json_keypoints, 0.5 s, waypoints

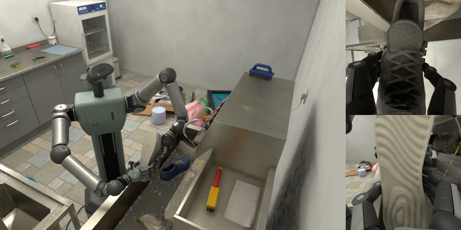R 511 202 341, -55 84 -6, 82 55 15, 69, tips 0 -43 144, 23 43 147, 0 43 146, -23 45 146. L 492 234 378, 44 -82 -37, 90 43 13, 79, tips 0 50 145, 23 -44 147, 0 -47 146, -23 -53 146. Camera 1465 24 1298, -79 27 -54, 31 95 1
{"right": {"points": [576.6, 102.1, 348.5, 474.5, 178.1, 334.8, 547.7, 226.8, 348.0], "thumb": [0.0, -43.2, 144.3], "index": [23.0, 42.7, 146.7], "middle": [0.0, 43.5, 146.5], "ring": [-23.0, 44.7, 146.4]}, "left": {"points": [438.9, 331.9, 422.2, 536.5, 254.9, 384.6, 447.6, 212.5, 371.9], "thumb": [0.0, 49.8, 144.9], "index": [23.0, -44.4, 146.6], "middle": [0.0, -47.3, 146.5], "ring": [-23.0, -53.4, 146.3]}}

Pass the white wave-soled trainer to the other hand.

{"right": {"points": [577.3, 102.4, 349.3, 480.5, 181.5, 336.5, 541.4, 222.8, 348.1], "thumb": [0.0, -8.2, 135.4], "index": [23.0, 17.6, 142.6], "middle": [0.0, 20.3, 143.4], "ring": [-23.0, 22.6, 143.5]}, "left": {"points": [439.1, 332.0, 422.4, 534.6, 254.0, 384.5, 450.0, 213.6, 372.4], "thumb": [0.0, 45.2, 144.9], "index": [23.0, -43.9, 146.5], "middle": [0.0, -46.8, 146.5], "ring": [-23.0, -52.8, 146.3]}}
